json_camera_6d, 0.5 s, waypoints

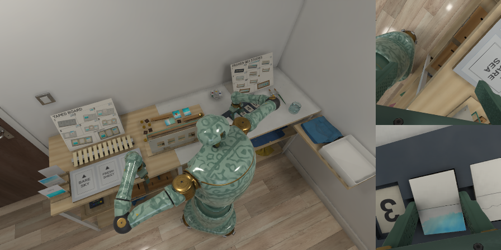R 397 -75 1706, 16 66 73, -80 53 -30, 57. L -277 297 1223, 0 58 82, -75 -54 38, 110. Base. Camera 1382, -1 -58 -82
{"right": {"position": [0.397, -0.075, 1.706], "rotation": [0.583, 0.533, -0.613, -0.796, 0.527, -0.299], "gripper": 0.057}, "left": {"position": [-0.277, 0.297, 1.223], "rotation": [-0.666, 0.611, -0.429, -0.746, -0.544, 0.384], "gripper": 0.110}, "base": [0.000, 0.000, 0.000]}

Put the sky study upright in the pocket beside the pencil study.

{"right": {"position": [0.398, -0.072, 1.709], "rotation": [0.583, 0.533, -0.613, -0.795, 0.527, -0.298], "gripper": 0.047}, "left": {"position": [-0.277, 0.297, 1.223], "rotation": [-0.666, 0.611, -0.429, -0.746, -0.544, 0.384], "gripper": 0.110}, "base": [0.000, 0.000, 0.000]}
